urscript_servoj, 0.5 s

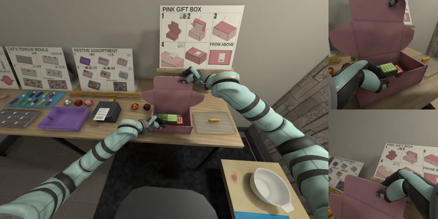R joints 56 42 -33 112 51 -63 92, 575 -39 263, 27 67 -69, 93 0 36, 0, tips 14 35 104, 18 45 105, 3 42 105. L joints 24 30 -32 120 47 -67 86, 448 30 68, -1 -70 -71, -100 1 0, 0, tips 13 -34 104, 18 -44 105, 7 -44 105. Torso joints 233. Base. Head 4 42. Camera 148 5 558, 65 5 -76, 6 -100 -1
servoj([0.9709, 0.7402, -0.5837, 1.9603, 0.8949, -1.1030, 1.5990]) # right
rq_move(255) # right
set_thumb([0.014, 0.035, 0.104]) # right
set_index([0.018, 0.045, 0.105]) # right
set_middle([0.003, 0.042, 0.105]) # right
servoj([0.4121, 0.5279, -0.5630, 2.0977, 0.8162, -1.1714, 1.5043]) # left
rq_move(255) # left
set_thumb([0.013, -0.034, 0.104]) # left
set_index([0.018, -0.044, 0.105]) # left
set_middle([0.007, -0.044, 0.105]) # left
set_torso([0.233])
set_base([0.000, 0.000, 0.0000])
set_head([0.0641, 0.7271])

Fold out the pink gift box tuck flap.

servoj([0.7601, 0.6639, -0.5653, 2.0469, 0.3728, -0.8231, 1.4919]) # right
set_thumb([0.016, 0.063, 0.088]) # right
set_index([0.016, 0.025, 0.094]) # right
set_middle([0.004, 0.030, 0.098]) # right
servoj([0.4147, 0.5285, -0.5623, 2.0944, 0.8196, -1.1699, 1.5030]) # left
set_thumb([0.018, -0.064, 0.087]) # left
set_index([0.016, -0.024, 0.093]) # left
set_middle([0.004, -0.032, 0.099]) # left
set_base([0.000, 0.000, 0.0005])
